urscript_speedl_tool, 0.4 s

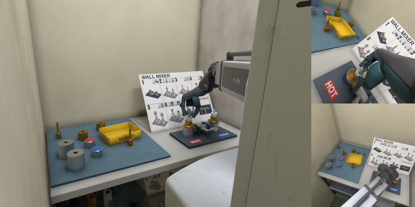R 158 317 928, 0 100 0, -79 0 61, 30, tips 15 24 122, 24 69 123, 7 70 123, -9 32 78, -18 32 70. Base. Camera 433, 1 28 96, 100 -2 0

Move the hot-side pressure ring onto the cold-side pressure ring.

speedl(in_tool([-0.002, 0.000, 0.027, 0.00, 0.00, 0.00]), a=5)
rq_move(186)
set_thumb([0.000, 0.000, 0.000])
set_index([0.000, -0.001, -0.001])
set_middle([-0.003, 0.001, 0.000])
set_ring([0.000, -0.002, 0.002])
set_little([0.001, -0.001, 0.003])
set_base([0.000, 0.000, 0.000])
